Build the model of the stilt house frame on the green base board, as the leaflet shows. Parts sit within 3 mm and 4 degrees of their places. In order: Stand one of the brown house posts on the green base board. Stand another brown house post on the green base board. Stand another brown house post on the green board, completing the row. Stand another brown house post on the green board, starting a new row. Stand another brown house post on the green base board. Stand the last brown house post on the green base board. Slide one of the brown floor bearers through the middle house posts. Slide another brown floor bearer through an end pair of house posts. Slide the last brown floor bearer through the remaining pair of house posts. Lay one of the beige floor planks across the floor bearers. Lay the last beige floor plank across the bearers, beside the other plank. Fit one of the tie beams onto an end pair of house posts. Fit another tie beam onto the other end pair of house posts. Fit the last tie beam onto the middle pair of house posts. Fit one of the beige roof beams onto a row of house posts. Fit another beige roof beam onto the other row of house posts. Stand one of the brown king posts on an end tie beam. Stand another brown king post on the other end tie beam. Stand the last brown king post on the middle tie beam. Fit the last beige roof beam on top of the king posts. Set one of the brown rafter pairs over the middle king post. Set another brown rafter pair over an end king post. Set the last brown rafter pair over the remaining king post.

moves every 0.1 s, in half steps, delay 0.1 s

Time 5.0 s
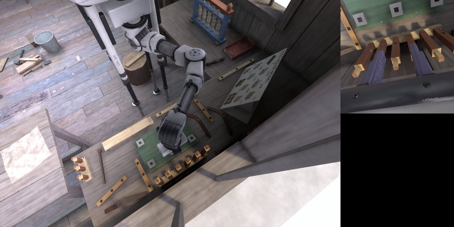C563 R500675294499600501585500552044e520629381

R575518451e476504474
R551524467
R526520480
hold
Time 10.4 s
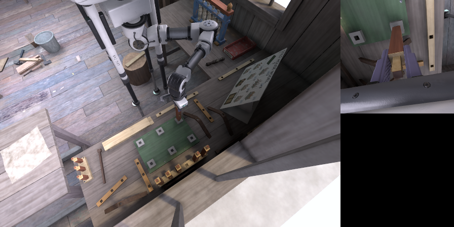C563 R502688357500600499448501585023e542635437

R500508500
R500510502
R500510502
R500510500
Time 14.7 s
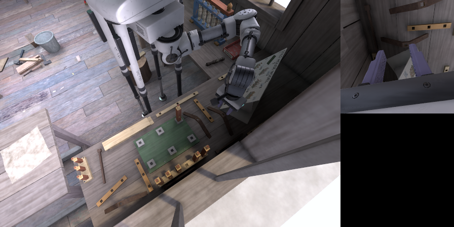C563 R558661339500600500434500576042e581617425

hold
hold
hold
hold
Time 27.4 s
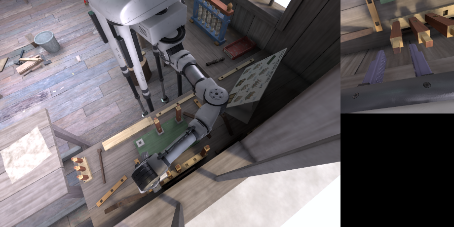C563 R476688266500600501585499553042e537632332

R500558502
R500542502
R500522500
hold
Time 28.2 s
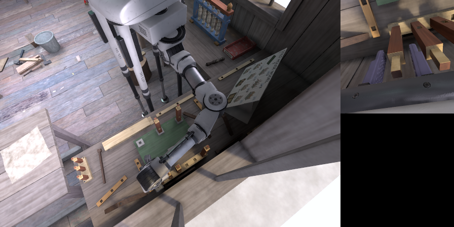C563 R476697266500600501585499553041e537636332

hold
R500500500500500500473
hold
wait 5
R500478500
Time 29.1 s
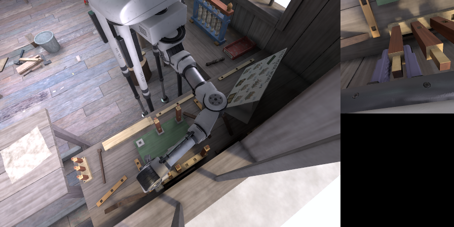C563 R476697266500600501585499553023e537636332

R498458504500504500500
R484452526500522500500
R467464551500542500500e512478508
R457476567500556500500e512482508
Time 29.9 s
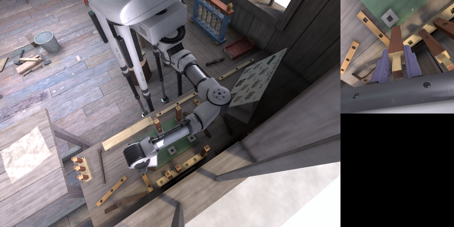C563 R463686286500600500600500496023e539630333

R453490577500564500500
R453488575500562500500
R453490575502562500500e484496492
R453490575502562500500e478494490
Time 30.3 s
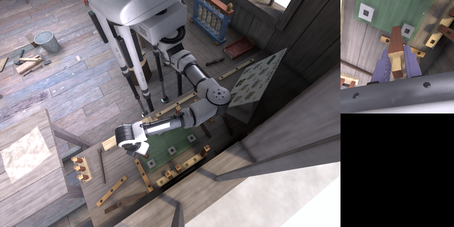C563 R453684302500600499588500452023e538630333

R453490575500562500500e480496490
R455496573500560500500e476502488
R459504565500556500500e476504488
R471522545502538500500
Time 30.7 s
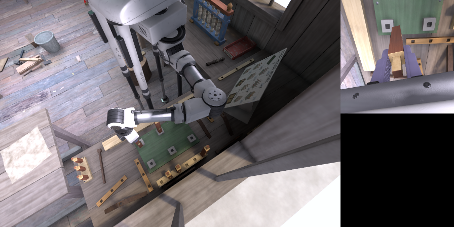C563 R444683317500600499560499420023e533630330

R486532524502520500500
R496524508
hold
R500500500
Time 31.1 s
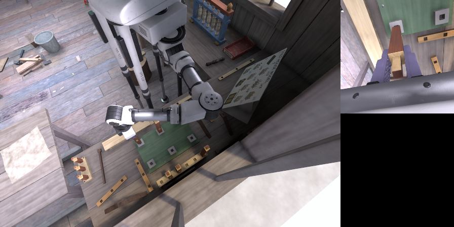C563 R442687320499600499553500415023e532633329

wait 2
R500504500
R502508500
R502512500
R500512500
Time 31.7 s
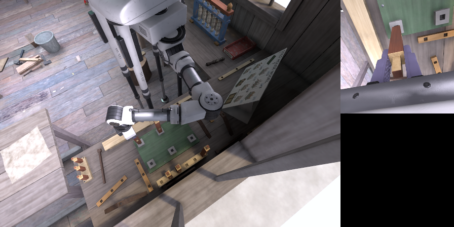C563 R442688320499600499553500415023e532633329

R500510500
R500510500
R500512500
R500512500
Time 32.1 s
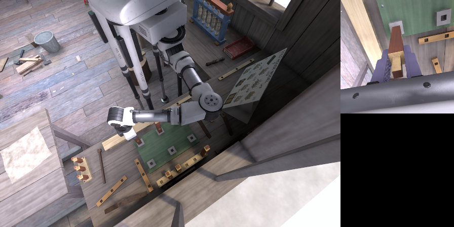C563 R442691320499600500553500415023e532635329

R500510500
R500508500
R500506500
hold
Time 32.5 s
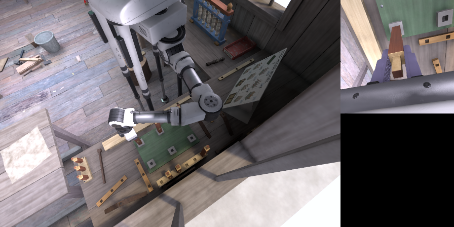C563 R442693320499600499553500415023e532636329

hold
R500500500500500500519
hold
hold
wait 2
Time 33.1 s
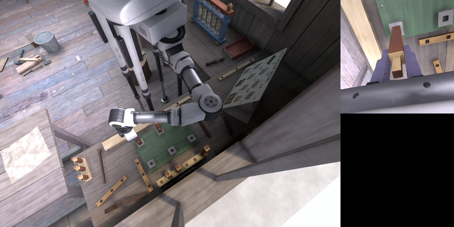C563 R442693320499600499553500415042e532636329

hold
hold
hold
R500476500
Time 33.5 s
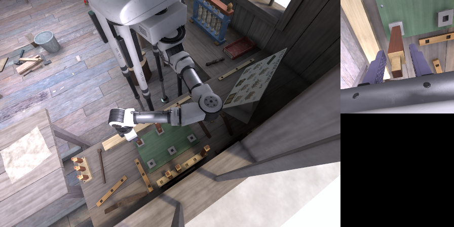C563 R442693320499600500553500415042e532636329

R500450500e500470502
R504422496500496500500e500456504
R512414488500488500500e506454508
R533440465500466500500e522468514
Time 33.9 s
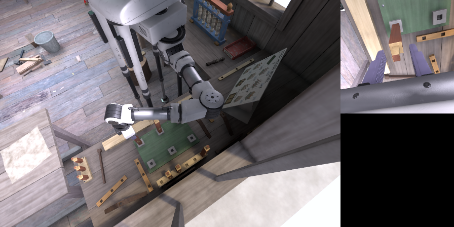C563 R443679319499600499556500417042e532628330

R555476443500446500500e538488521
R567498431500436500500e546496525
R569502429500434500500e544498525
R569502429500432500500e538498523
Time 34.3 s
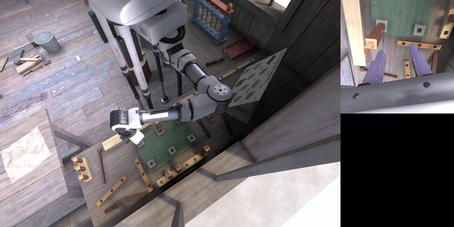C563 R456676306499600500585500447042e541627335

R569502429500432500500e528494519
R567502429500432500500e524494516
R567500429500434500500e520496514
R569500429498434498500e516494512
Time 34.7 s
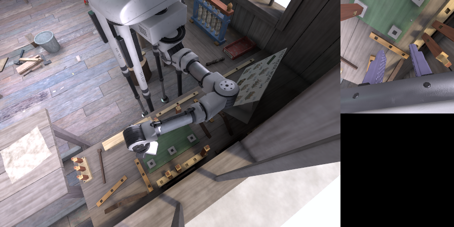C563 R472677290499600501600501499042e546626338

R567500429498434498500e510494508
R565502431498436500500e508498506
R561508435500440500500e504504502
R549514449500454500500e502508500
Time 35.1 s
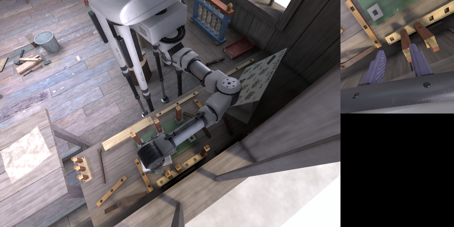C563 R484678277500600501592500538042e548626340

R533518467498468500500e502506500
R516514484498484500500e502506500
hold
hold
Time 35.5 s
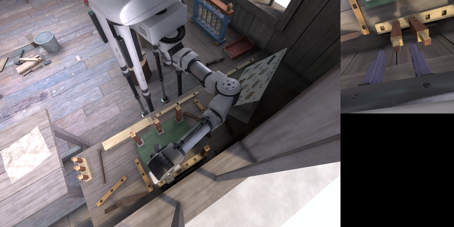C563 R488680273500600500585500552042e548627340

hold
hold
hold
R498500500
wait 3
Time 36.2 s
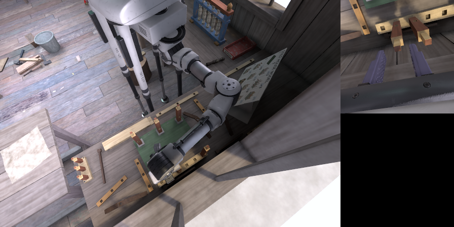C563 R488680273500600500586500552042e548627339

R500522500500496500500
R500546500500494500500
R502564500
R502566502502498500500e502530498
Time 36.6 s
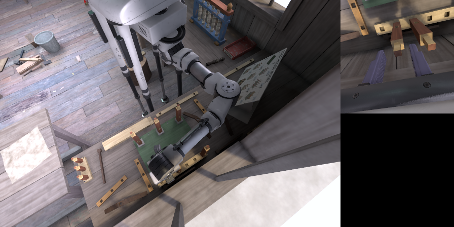C563 R488688273500600500584500554042e548631339

R500556502e500522498
R500540500
R500522500
hold
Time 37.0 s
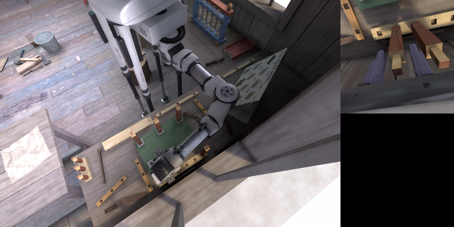C563 R488697273500600501584500554042e549635339

hold
R500498500500500500460
R500500500500500500460
R500500500500500500460
R500500500500500500460
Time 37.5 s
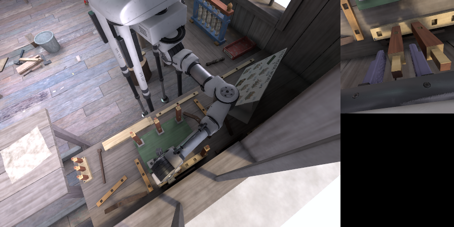C563 R488697273500600501584500554025e549635339

hold
hold
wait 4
R500480500
R494460504
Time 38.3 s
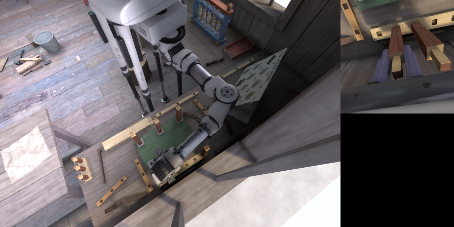C563 R488697273500600501584500554023e549635339

R472452517
R445458533500502500500e484472492
R425470547
R417480552
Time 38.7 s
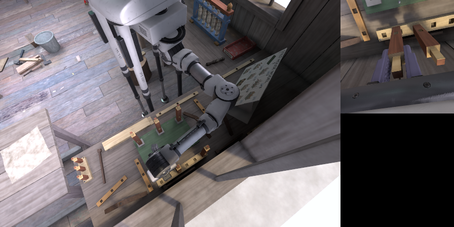C563 R480688278500600501584500554023e546630338

R415486552
R423492549502502500500e468490481
R443504537
R466516521500502502500
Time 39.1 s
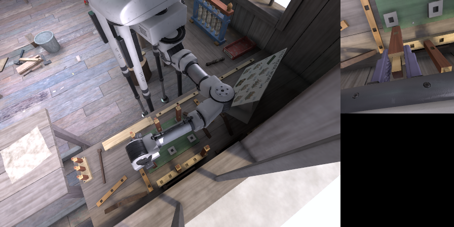C563 R464685288500600501585499553023e540628334

R484516510
hold
hold
hold
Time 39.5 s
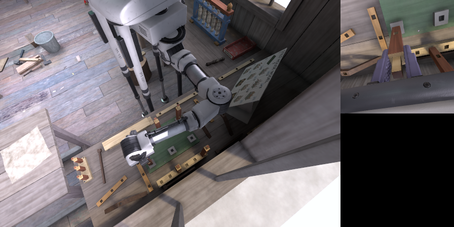C563 R461688290499600501585500552023e540630334

R502502498
R502506498
R502510500
R502510500
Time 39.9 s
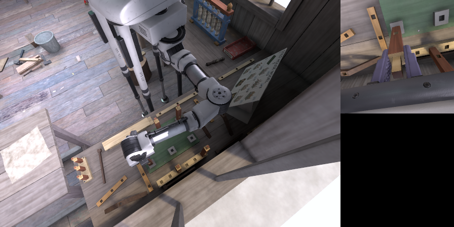C563 R461689290499600501585500552023e540630334

R502512500
R500512500
R500512500
R500510500
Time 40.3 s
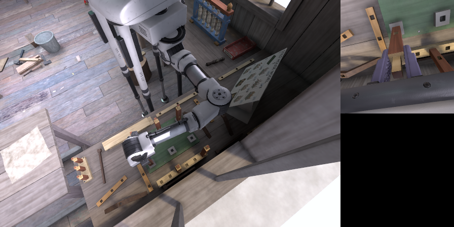C563 R461691290499600501585500552023e540632334

R500512500
R500512500
R500510500
hold
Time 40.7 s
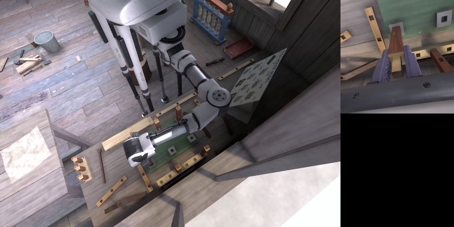C563 R461694290499600501585500552023e540633333

hold
R500500500500500500519
hold
hold
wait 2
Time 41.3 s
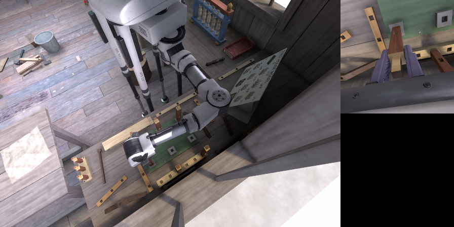C563 R461694290499600501585500552040e540633333

hold
hold
hold
hold
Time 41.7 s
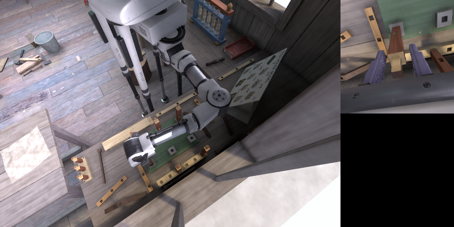C563 R461694290499600501585500552042e540633333

hold
R500478500
R500452500500500500503e498470502
R504422498e500454506
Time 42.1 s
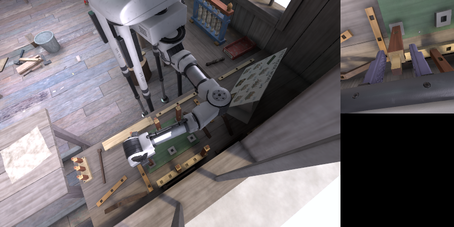C563 R461689290499600501585500552042e540630334

R516412496e506454510
R550440487e530474523
R588476478e549492533
R609498474e557504539
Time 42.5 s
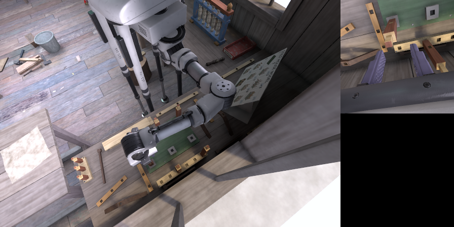C563 R471677287499600500585500552045e545624338

R611502474500500498500e555504541
R605506474e547508537
R598508476e541506535
R576514481e532510527
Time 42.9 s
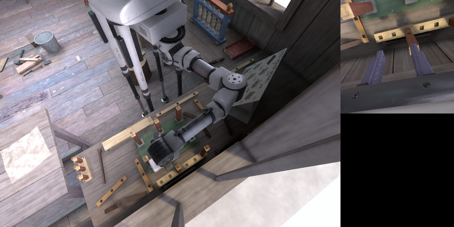C563 R493678282500600501585500552045e555626346

R550518487
R522512492
R508504498
hold
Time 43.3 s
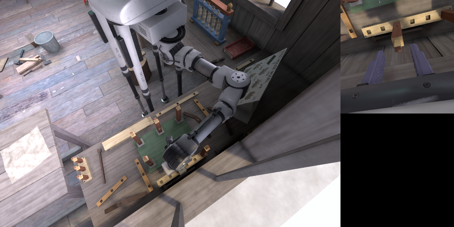C563 R499680280500600501585500552045e558627348

R500500500
R500504500
R500522500500498500500
R502544500500496500500
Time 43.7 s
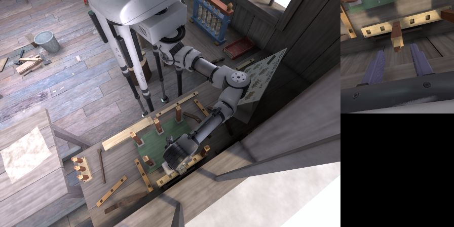C563 R499682280500600500585500553045e558628348

R502562500
R502568500e504532500
R500556500e502522500
R500540500
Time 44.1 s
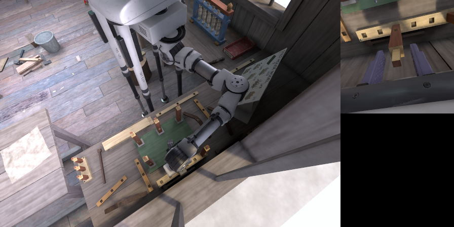C563 R500694280500600500584500554045e559634348

R500522502
hold
hold
R500498500500500500460
R500498498500500500460
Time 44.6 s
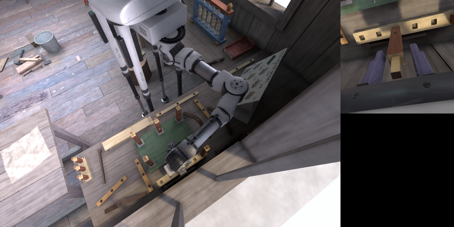C563 R500697281500600501584500554045e559636348

R500500498500500500460
R498500500
R498500500500500500463
R500500500
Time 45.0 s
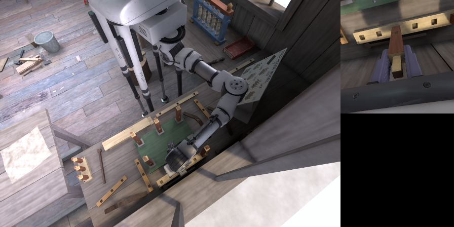C563 R500697280500600501584500554023e559636348

hold
hold
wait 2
R500480500
R498462504
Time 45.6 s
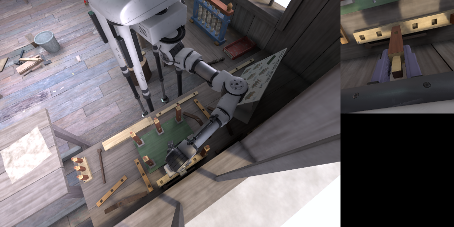C563 R500694280500600500584500554023e559635348

R489454528
R481460556e518476520
R475468578500502500500e523474528
R472478587
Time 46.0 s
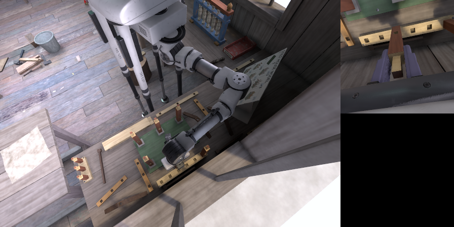C563 R496687290500600500585500553023e562630351

R472488589
R474492582
R481504560
R487514536
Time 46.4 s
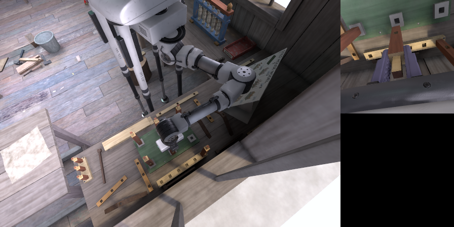C563 R491686307500600499585500553023e566630356

R494514516
hold
hold
R500500500
hold
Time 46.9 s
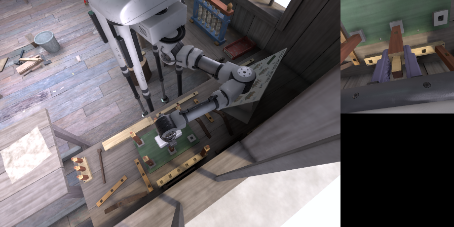C563 R491687308500600500585500553023e566631356

R502504498e502498502
R502508498e502496502
R502512498
R500512500
R500512500
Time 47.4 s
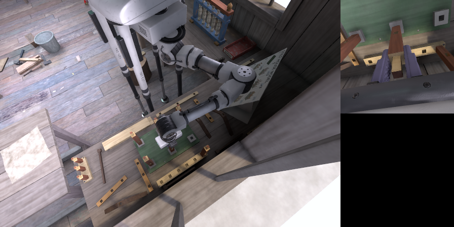C563 R491689308500600500585500553023e566631357

R500510500
R500510500
R500510500
R500512500
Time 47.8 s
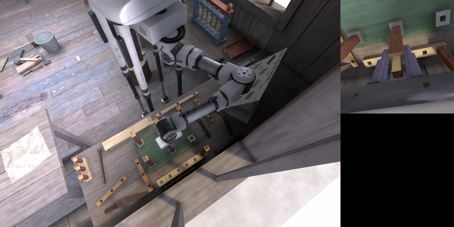C563 R491691308500600500585500553023e566632356

R500510500
R500506500
hold
hold
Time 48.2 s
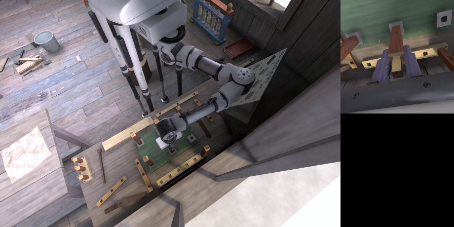C563 R491693308500600500585500553023e566633356

R500500500500500500519
hold
hold
hold
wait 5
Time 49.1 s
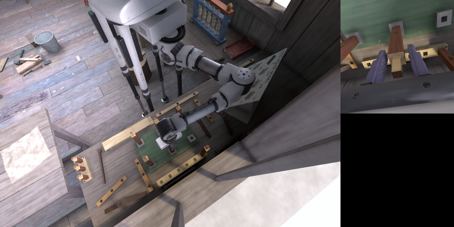C563 R491693308500600500585500553042e566633356

hold
hold
hold
R500480500
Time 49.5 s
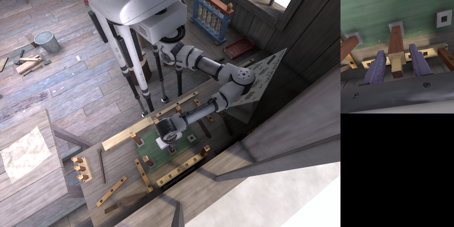C563 R491693308500600500585500553042e566633356

R500456500
R500430500
R506418500500500500503e500458508
R538436495e515466528
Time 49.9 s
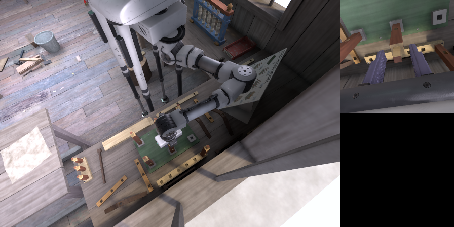C563 R491681308500600500585500553042e566627357

R576466489
R598490486
R604498486
R602500486
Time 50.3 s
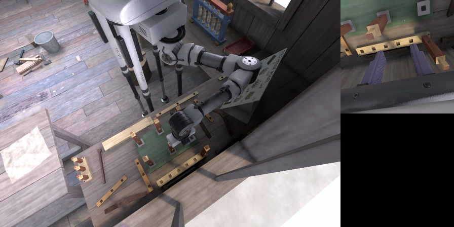C563 R512676305500600500585500553045e573627368

R602502488e527504553
R598504488
R590508488
R568516491
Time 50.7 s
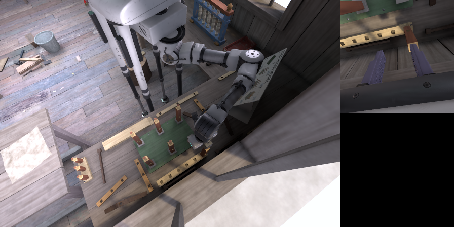C563 R529677303500600500585500553045e578629378

R544520495
R520514496
hold
hold
